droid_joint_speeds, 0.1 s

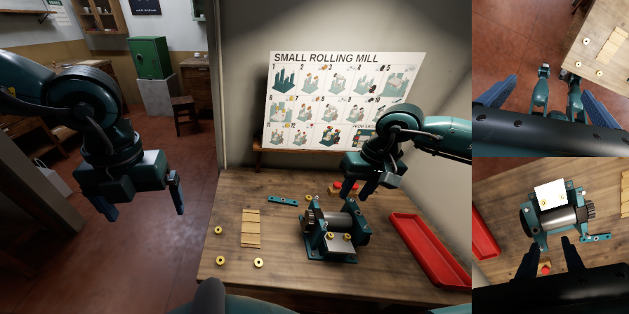R joints 102 78 -101 117 -87 89 -126, 380 -353 187, 0 0 -100, 25 97 0, 37. L joints 143 34 -127 126 -54 66 -110, 330 130 270, -1 0 -100, 0 -100 0, 110. Torso joints 428. Base. Camera 115 -10 549, 78 -9 -61, -12 -99 0

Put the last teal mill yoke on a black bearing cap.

[-0.08, -0.76, 0.00, -0.52, 0.06, -0.12, 1.76, 0.61, -0.01, -0.01, -0.02, 0.02, -0.03, -0.04, 0.02, 0.00, 0.013, 0.000, 0.000, 0.00]
